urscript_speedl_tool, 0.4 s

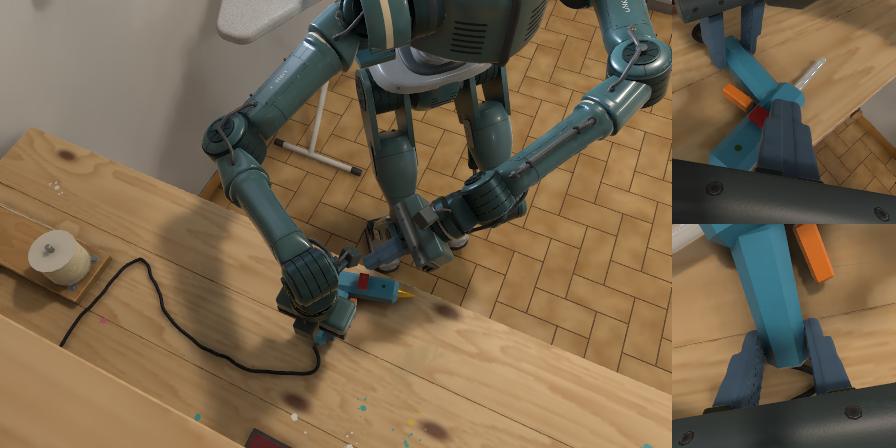R -62 855 282, 0 100 0, 90 0 -43, 32. L 24 796 373, -81 53 -24, -29 -1 96, 0. Camera 879, -4 87 49, 100 4 0

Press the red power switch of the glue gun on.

speedl(in_tool([0.000, 0.000, 0.000, 0.00, 0.00, 0.00]), a=5) # right
rq_move(205) # right
speedl(in_tool([-0.027, 0.000, 0.035, 0.00, 0.01, 0.01]), a=5) # left
rq_move(254) # left
